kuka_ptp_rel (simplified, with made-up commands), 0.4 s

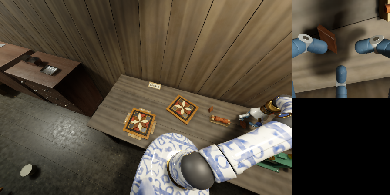R joints 52 63 20 59 -21 62 -75, 510 -409 875, -1 0 -100, 72 69 -1, 44, tips 0 -30 132, 26 15 133, -26 15 133. Torso joints 570. Base. Camera 7 175 1582, 52 19 -83, 34 -94 0

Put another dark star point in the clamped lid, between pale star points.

PTP_REL {A1 -0.08, A2 7.17, A3 -0.49, A4 -10.73, A5 0.06, A6 3.13, A7 -3.03}
GRIP(43.8)
